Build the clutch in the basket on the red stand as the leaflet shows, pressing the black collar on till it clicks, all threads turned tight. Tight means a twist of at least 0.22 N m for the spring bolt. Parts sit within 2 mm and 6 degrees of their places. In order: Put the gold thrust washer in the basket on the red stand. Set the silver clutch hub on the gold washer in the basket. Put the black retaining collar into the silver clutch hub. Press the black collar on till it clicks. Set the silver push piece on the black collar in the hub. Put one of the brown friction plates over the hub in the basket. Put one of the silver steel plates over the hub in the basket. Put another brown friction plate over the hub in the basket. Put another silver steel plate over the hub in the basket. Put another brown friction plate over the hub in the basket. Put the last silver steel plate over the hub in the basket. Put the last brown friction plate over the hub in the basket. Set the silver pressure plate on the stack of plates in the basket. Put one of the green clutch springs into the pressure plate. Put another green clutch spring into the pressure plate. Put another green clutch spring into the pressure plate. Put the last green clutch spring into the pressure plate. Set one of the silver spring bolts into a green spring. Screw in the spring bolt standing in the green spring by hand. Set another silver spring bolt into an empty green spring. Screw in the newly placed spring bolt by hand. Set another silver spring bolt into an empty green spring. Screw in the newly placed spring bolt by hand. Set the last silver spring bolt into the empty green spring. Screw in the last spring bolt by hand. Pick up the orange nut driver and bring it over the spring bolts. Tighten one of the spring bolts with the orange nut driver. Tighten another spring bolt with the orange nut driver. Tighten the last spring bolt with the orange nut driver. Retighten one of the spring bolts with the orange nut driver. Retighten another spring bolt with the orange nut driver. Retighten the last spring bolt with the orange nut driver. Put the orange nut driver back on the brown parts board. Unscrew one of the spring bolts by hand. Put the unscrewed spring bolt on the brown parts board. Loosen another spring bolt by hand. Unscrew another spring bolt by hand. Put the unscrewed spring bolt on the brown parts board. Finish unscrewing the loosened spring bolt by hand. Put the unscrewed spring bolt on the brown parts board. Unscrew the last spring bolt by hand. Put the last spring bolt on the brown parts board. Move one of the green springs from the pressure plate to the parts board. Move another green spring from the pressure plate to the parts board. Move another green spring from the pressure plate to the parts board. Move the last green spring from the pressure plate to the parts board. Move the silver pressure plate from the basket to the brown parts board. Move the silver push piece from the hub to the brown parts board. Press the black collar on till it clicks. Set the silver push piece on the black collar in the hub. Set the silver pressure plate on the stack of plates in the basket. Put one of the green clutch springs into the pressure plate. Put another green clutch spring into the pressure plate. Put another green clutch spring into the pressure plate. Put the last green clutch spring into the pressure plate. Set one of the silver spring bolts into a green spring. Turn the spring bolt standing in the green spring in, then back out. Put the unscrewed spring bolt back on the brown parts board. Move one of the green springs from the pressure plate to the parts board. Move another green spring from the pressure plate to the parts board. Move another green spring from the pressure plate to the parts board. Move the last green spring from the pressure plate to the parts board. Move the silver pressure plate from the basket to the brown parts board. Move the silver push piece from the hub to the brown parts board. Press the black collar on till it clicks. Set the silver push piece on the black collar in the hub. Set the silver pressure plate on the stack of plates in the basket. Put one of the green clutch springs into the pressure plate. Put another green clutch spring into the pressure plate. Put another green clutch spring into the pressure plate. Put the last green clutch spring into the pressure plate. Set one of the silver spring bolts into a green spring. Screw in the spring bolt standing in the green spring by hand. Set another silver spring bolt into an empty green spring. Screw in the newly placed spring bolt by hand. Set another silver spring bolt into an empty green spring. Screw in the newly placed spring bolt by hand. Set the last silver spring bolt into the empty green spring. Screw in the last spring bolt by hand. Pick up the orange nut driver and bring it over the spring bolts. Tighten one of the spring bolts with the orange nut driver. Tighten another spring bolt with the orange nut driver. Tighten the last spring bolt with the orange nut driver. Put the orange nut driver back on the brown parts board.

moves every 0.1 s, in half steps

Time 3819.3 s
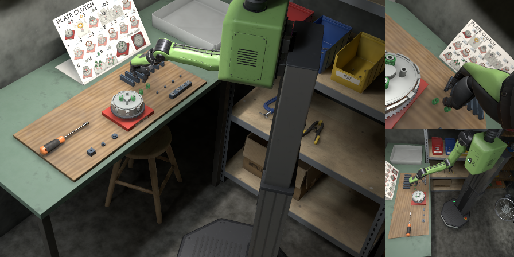C543 R461834689497599510417492555013t515527624i515567626m506543573r490541566e555786654

R502438496508494508500
R502466496504496504500
R500486498502498502500
R500498498
hold
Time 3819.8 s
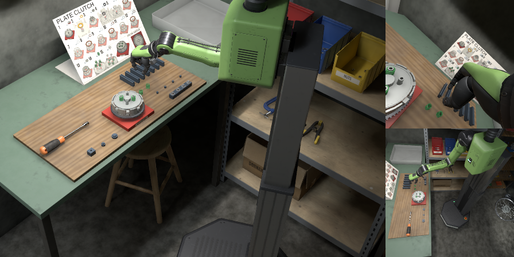C543 R461826689493599514416486552013t515527624i515567626m506543574r490541566e558785656

hold
B500500504
B500500517
B500500536
R496500498 B500500553
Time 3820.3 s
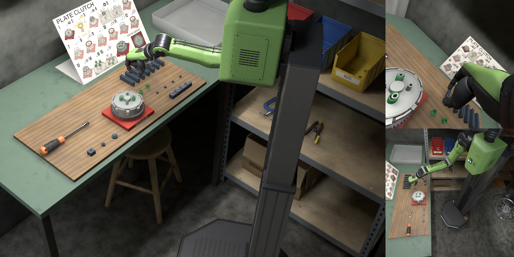C543 R454826682492599513413486547013t515527624i515567626m506543574r490541566e555785655

B500500563
B500500566
R500500498 B500500563
B500500552
B500500536
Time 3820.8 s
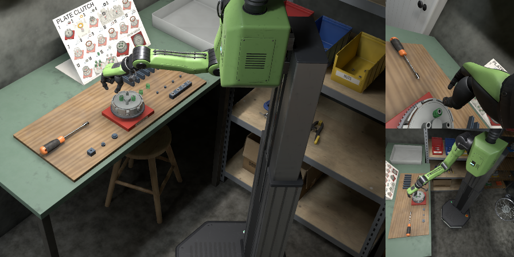C543 R435826656489599511405487527013t515527624i515567626m506543574r490541566e538785651

R502500502 B500500517
hold
R502500502
hold
hold
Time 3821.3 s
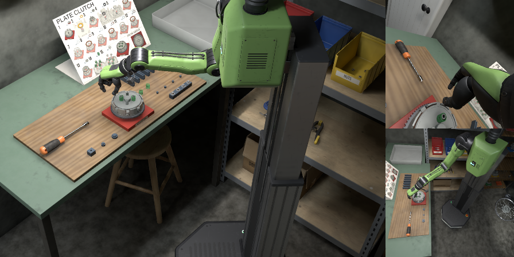C543 R434826654489599511404486526013t515527624i515567626m506543574r490541566e536785650

hold
R504494502498504500500t500501500
R512486505496510498500
R523474511492518498500
R533464512490524499500
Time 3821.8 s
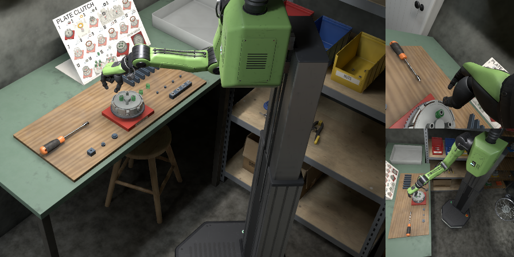C543 R437822656490599508407488535012t515528624i515567626m506543574r490541566e537785652

R539456512488530497500
R543454512488534497500
R543454512488536497500
R545456510488536499500
R546456507490536499500
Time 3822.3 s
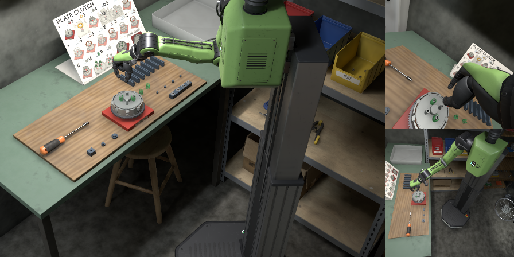C543 R448811658493600499422495562012t515528624i515567626m506543574r490541566e541781660

R546456507490536499500
R542460506492534498500
R538466504494530498500
R528474500496522498500
R520482501496516500500
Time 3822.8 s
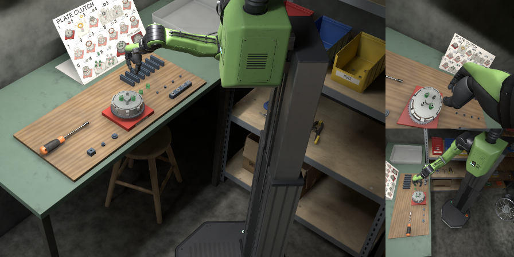C543 R458802659492600495440500580012t515528624i515567626m506543574r490541566e543779665

R510492501498508500500
hold
hold
hold
hold
R498498498
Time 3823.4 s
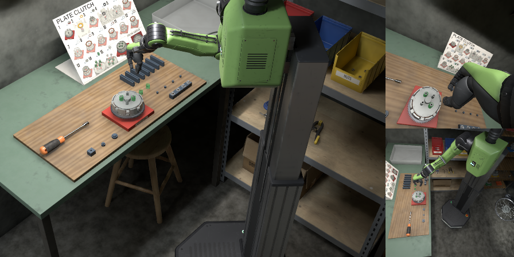C543 R459801659492600495442500581012t515528624i515567626m506543574r490541566e543778665

hold
R498500498
hold
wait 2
R500502500
R500514500e500514500
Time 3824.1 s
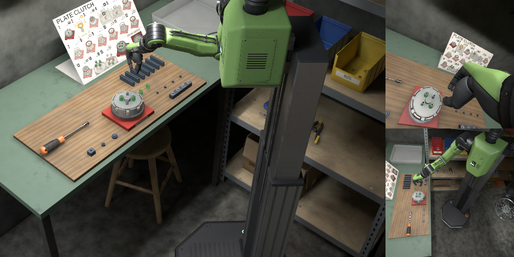C543 R458801659492600494442500581012t515528624i515567626m506543574r490541566e543779665

R500530500e500532500
R500546500e500544498
R500556498e504548498
R500554498e504548498
R500550498e500548498
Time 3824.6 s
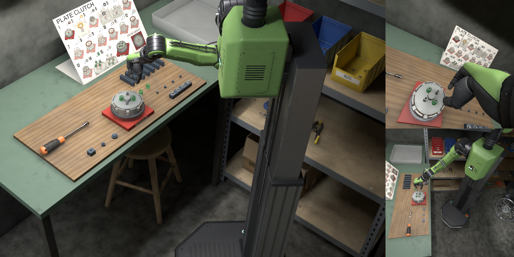C543 R458814659492600494441500581012t515528624i515567626m506543574r490541566e544789665

R500546498e500546500
R500548500e500546500
R500548500e500546500
R500542500e498546500
R500532498e494544500
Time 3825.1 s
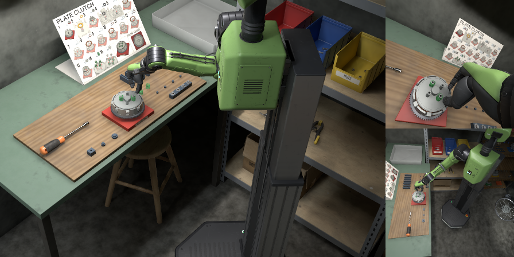C543 R458826659492600494442500581012t515528624i515567626m506543574r490541566e544801665

R500516498
hold
hold
hold
hold
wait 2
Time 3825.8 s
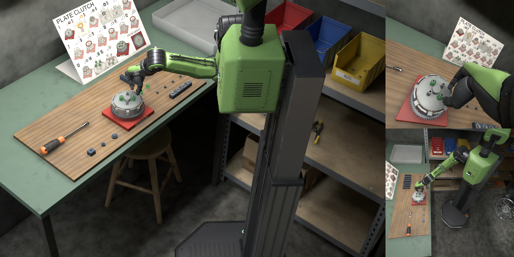C543 R458827659492600494442500581012t515528624i515567626m506543574r490541566e543804665

hold
R496508496498498502500t500501500i500498499
R494516492496498506500
R494520492494498506500
R498520494496498506500
R500520498496500506500
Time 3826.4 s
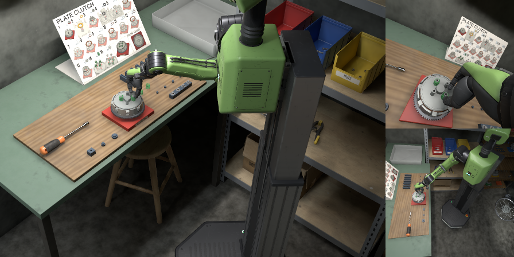C543 R457831657489599491440500580010t515529624i515565625m506543574r490541566e545805664

R500516500496500504500
R500510500
hold
hold
Rt499503500i500497500
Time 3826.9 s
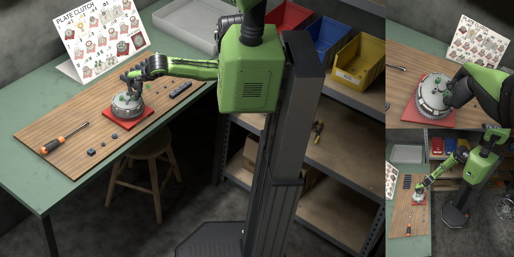C543 R457833657487599490440500580010t515529624i515565625m506543574r490541566e547805664

Rt499504500
Rt500504500i500497500
Rt500504500i500496500
Rt500504500
Rt500501500i500499500
Rt501505498i501496498m500500499r500500499
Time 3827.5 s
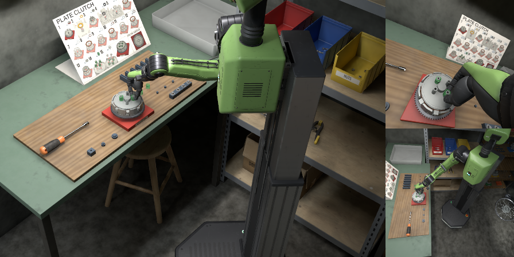C543 R457833657487599490440500580005t515533625i515562626m506543574r490541566e547805664

Rt501507498i501494498m500500497r500500497
Rt501508498i501493498
Rm500500497r500500497
Rm500500497r500500497
Rm500500497
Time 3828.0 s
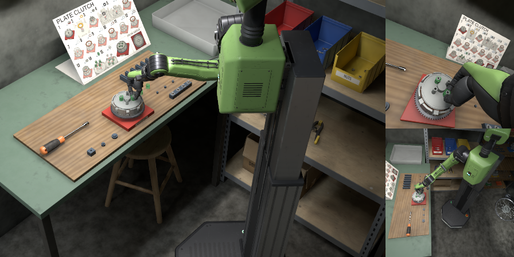C543 R457833657487599490440500580003t515534624i516561625m506544570r490541561e547805664

Rm500500497r500500497
hold
Rm500500497r500501498
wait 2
R500494500500502500500
R500488500
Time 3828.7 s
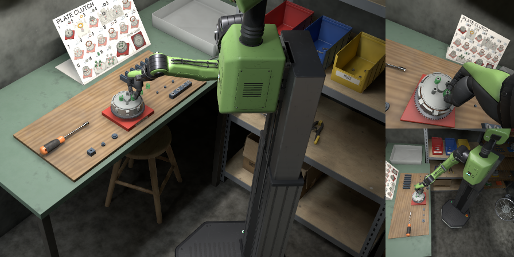C543 R457832657487599490441500581003t515534624i516561625m506544566r490542558e547805664

R500484500500504500500
R500484500500504500500
R498484500500504500500
R498484500500504500500m500501499r500501499
R500484500500504500500
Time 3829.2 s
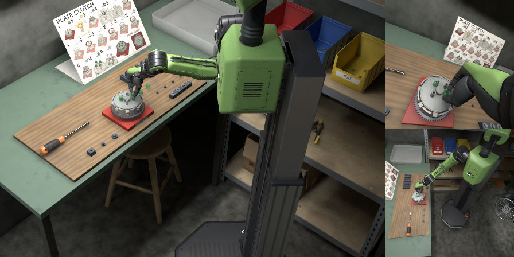C543 R457828657486599490444500583004t515534624i516561625m506544565r490542558e545805664

R500486500500504500500
R500492500
hold
hold
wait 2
R509502510502500500500t501508498i501493498m500500499
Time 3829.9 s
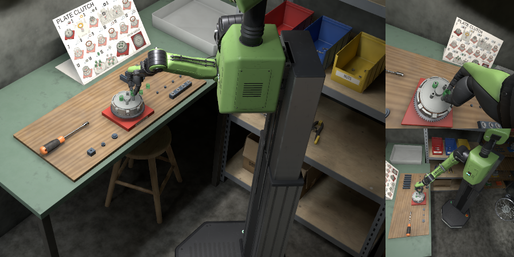C543 R457827657486599491445500583004t515534624i516561625m506545565r490543557e544805664

R521506521506500502500r500500499
R540514538508500504500
R557526549510500503500i501492498m500500499
R563550547506498502500
R562570537498496500500
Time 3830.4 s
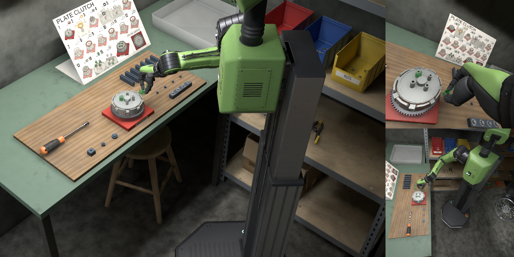C543 R469835668484599496444494583003t515534624i515561625m506545563r490543556e557794677

R559578525494494498500
R557570517492492496500
R547552511492494496500
R532534506494496498500
R516516501
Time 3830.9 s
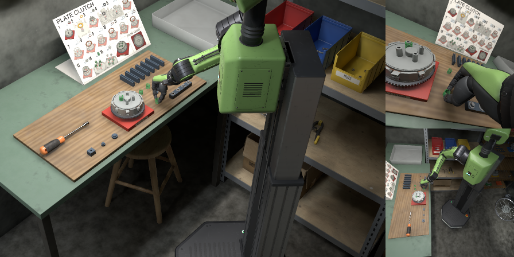C543 R481848671486599490440500580003t515534624i515561625m506545563r490543556e569783684

hold
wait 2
R500500500
hold
hold
R500502500500498500500
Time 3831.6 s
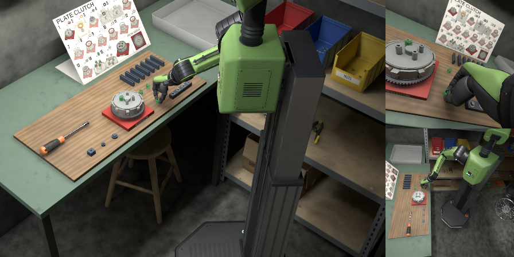C543 R481849671486599490440500580003t515534624i515561625m506545563r490543556e569783684

R500504500500494500500
R500506502500492502500
R500508502498492502500
R500508502498492502500
R500508502498492502500
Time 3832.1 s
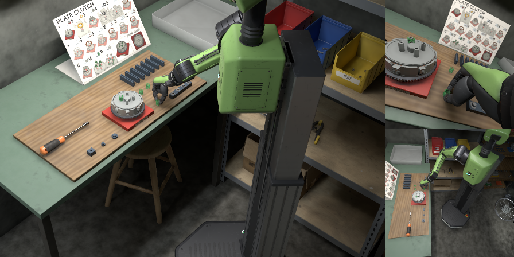C543 R481851672486598488435500576003t515534624i515561625m506545563r490543556e570781686

R500506500500492502500
R500506500500494500500
R500504500
R500504500500498500500
hold
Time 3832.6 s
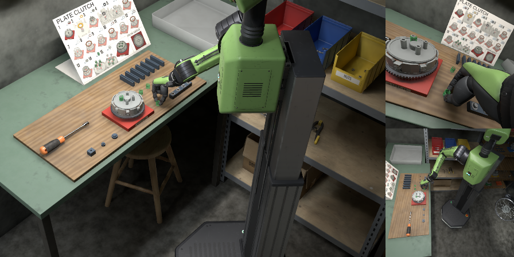C543 R481852672486598487432500573003t515534624i515561625m506545563r490543556e570780686

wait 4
Rt501504499i501496499
Rt500499500i500499500
Rt500498500i500502500
Rt500497500i500503500
Rt500497500i500504500
Rt500495500i499504500m500500502r500499502
Rm500500504r500499505
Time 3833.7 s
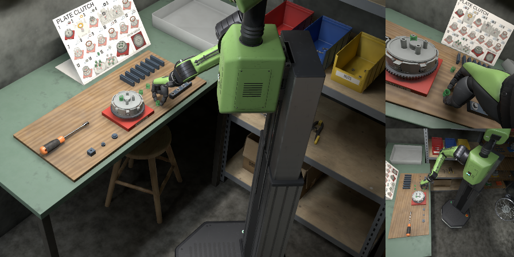C543 R481852672486598487432500573012t515529625i515566625m507545564r490542558e570780686

Rm500499504r500498506
Rm500499507r500499506
Rm500500504r500499505
R500496500500498500500m500501504
R500490500502494502500m500500502
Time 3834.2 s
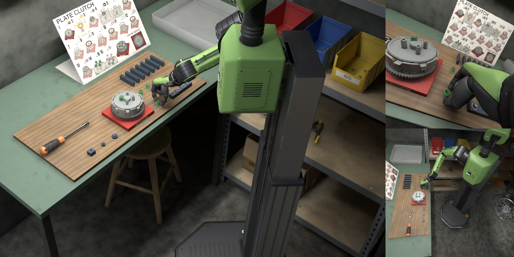C543 R481851672486598487431500572013t515527624i515567625m507544571r490540566e570780686

R498478502502490502500t500501500i500499500m500500502
R496466500502488502500m500500502
R482456497506494504500
R458448496510506505500m499500502
R436442494512518507500
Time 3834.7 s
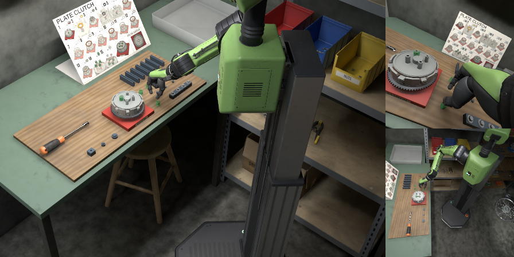C543 R475841672483598493430493571012t515528624i515566626m506544574r490540566e565774692

R421440488510522507500
R413444483506522504500
R408450475500518500500
R414460465494514496500
R425472454488510493500
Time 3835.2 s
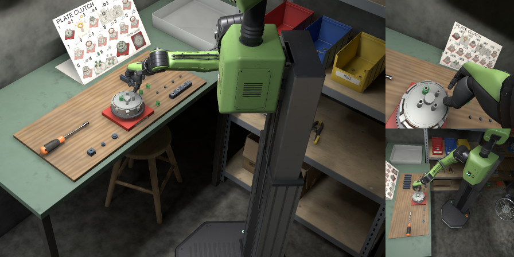C543 R453829665482598496442492581012t515528624i515566626m506544574r490540566e548799673

R443482453486506493500
R464492464488504495500
R481498479
hold
hold
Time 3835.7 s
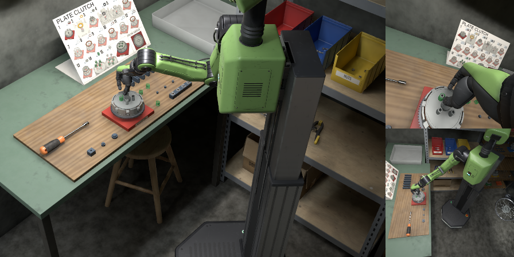C543 R446827658485598489444500583012t515528624i515566626m506544574r490540566e536806661

hold
R500500498500500500500
hold
hold
hold
R498502498498500504500t500501500i500498500
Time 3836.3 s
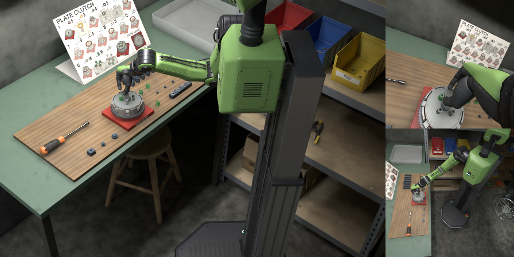C543 R446827658485598489444500583012t515528624i515566626m506544574r490540566e536806661

R496506494496500506500
R495512490494500508500
R495516490493500510500
R498516492494500508500
R500514496496500506500
